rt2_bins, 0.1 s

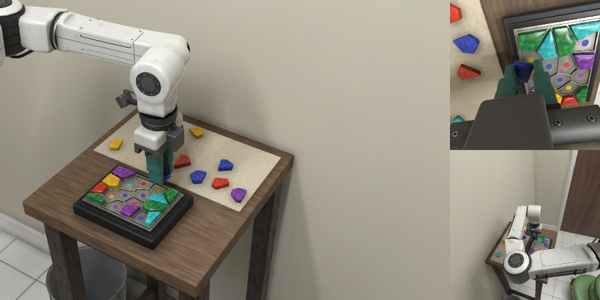R 604 -295 78, 1 0 -100, -93 37 -1, 24. Base. Camera -245 -476 836, 78 5 -63, 10 -99 4

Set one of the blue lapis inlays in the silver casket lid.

0 117 131 128 129 129 96 207 128 128 128
